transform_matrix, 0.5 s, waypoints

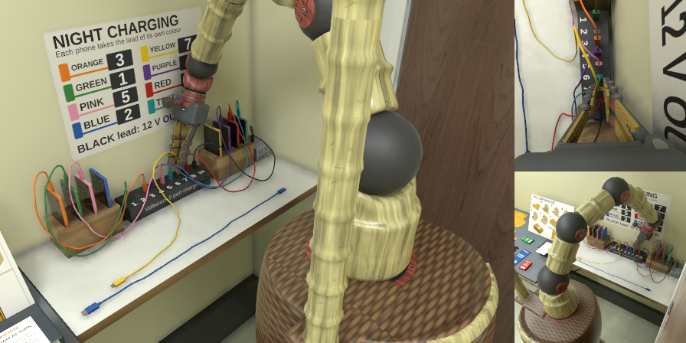R 670 -90 92, 5 34 -94, 100 0 5, 14. Base. Camera -239 533 695, 60 -62 -51, -72 -70 0
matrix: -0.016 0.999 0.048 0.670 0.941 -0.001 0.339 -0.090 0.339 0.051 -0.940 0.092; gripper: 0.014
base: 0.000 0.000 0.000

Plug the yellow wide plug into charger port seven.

matrix: -0.014 0.999 0.045 0.670 0.945 -0.001 0.327 -0.089 0.326 0.047 -0.944 0.095; gripper: 0.008
